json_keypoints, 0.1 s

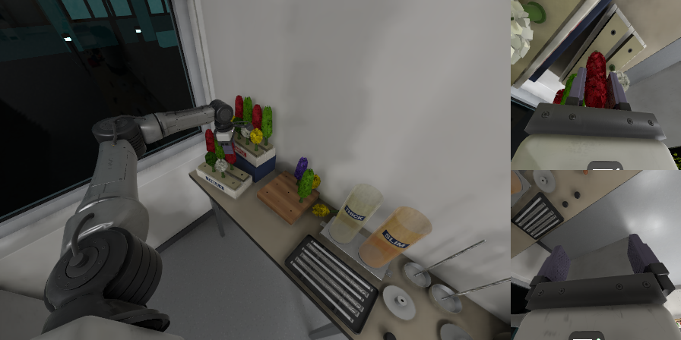R 550 -202 401, 0 0 -100, 0 -100 0, 94. L 355 704 193, 9 -4 -100, -51 -86 -1, 31. Base. Head 66 45. Camera 194 75 696, 29 65 -71, 91 -41 0
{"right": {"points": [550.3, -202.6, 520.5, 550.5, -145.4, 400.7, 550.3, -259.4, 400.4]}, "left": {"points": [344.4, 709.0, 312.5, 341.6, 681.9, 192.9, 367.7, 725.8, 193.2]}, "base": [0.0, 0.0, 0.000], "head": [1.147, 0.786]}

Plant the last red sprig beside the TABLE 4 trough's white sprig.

{"right": {"points": [549.6, -204.1, 520.9, 549.7, -147.0, 400.9, 549.5, -261.0, 400.9]}, "left": {"points": [342.7, 707.7, 308.5, 335.5, 672.8, 189.1, 369.7, 730.4, 189.0]}, "base": [0.0, 0.1, 0.000]}
